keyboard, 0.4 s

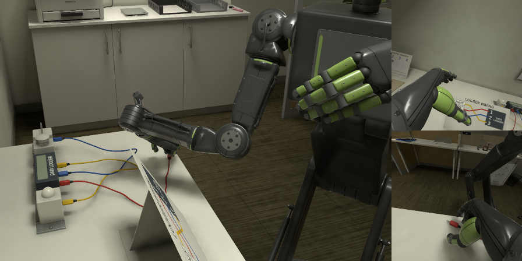R -83 680 1225, -8 87 49, 99 1 15, 31, tips 15 15 125, 15 78 125, 7 44 74, -10 40 66, -21 40 59. L 186 226 589, -66 64 39, 62 17 77, 96, tips 15 12 123, 21 -106 124, 4 -106 125, -13 -107 122, -28 -104 102. Base. Camera 719, 1 45 89, 100 -2 0

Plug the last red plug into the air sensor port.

R> d4 f4 e2 x7 thumb 0 5 0 index 0 -6 0
